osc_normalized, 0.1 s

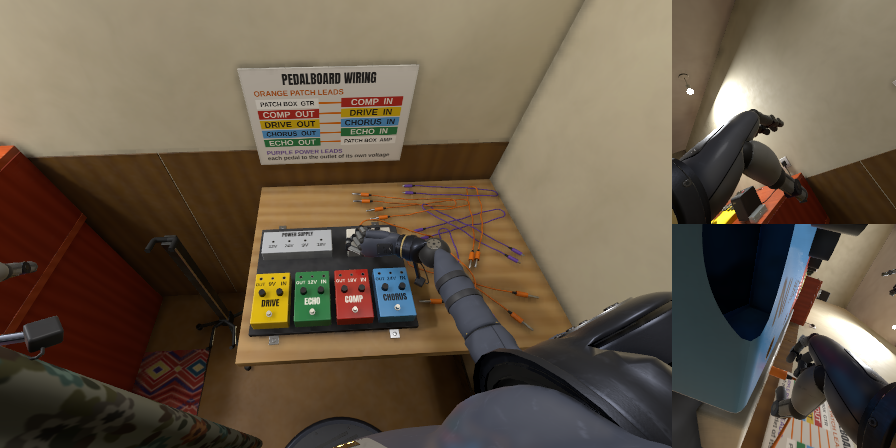R 564 -295 78, 93 0 -37, 2 100 3, 25, tips 15 20 108, 16 75 108, 7 44 68, -10 42 59, -22 41 54. L 522 285 436, 87 0 -50, -50 0 -87, 96, tips 15 12 123, 21 -106 124, 4 -106 125, -13 -107 122, -28 -104 102. Base. Head -23 51. Camera 121 -30 748, 58 -25 -77, -40 -92 0

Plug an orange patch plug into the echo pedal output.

[-0.035, 0.002, 0.062, 0.001, 0.081, -0.002, 0.29, 0.004, -0.006, -0.007, 0.000, 0.000, 0.000, -0.003, -0.005, 0.011, 0.000, -0.002, 0.016, 0.000, 0.000, 0.000, 0.000, 0.000, 0.000, 0.000, 0.000, 0.000, -1.00, 0.000, 0.000, 0.000, 0.000, 0.000, 0.000, 0.000, 0.000, 0.000, 0.000, 0.000, 0.000, 0.000, 0.000, 0.000, 0.000, 0.000, 0.000, 0.000, 0.000]
